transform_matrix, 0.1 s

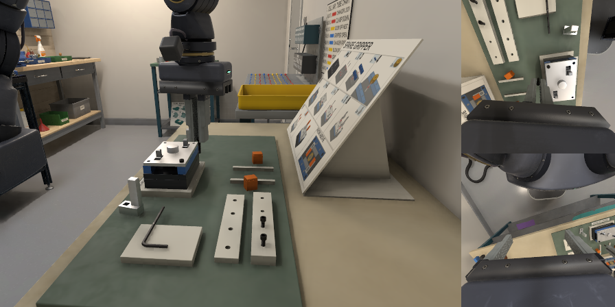R 273 -121 320, 0 0 -100, 0 100 0, 110. L 486 244 114, 0 0 -100, -100 1 0, 7. Base. Camera 693 -208 266, -29 89 -36, 95 31 -1
right matrix: -1.000 0.000 -0.003 0.273 0.000 1.000 -0.001 -0.121 0.003 -0.001 -1.000 0.320; gripper: 0.110
left matrix: -0.009 -1.000 -0.001 0.486 -1.000 0.009 0.002 0.244 -0.002 0.001 -1.000 0.114; gripper: 0.007
base: 0.000 0.000 0.000

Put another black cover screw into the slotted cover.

right matrix: -1.000 0.000 -0.001 0.274 0.000 1.000 -0.001 -0.121 0.001 -0.001 -1.000 0.320
left matrix: 0.430 -0.903 -0.002 0.451 -0.903 -0.430 0.001 0.262 -0.002 0.002 -1.000 0.114; gripper: 0.000
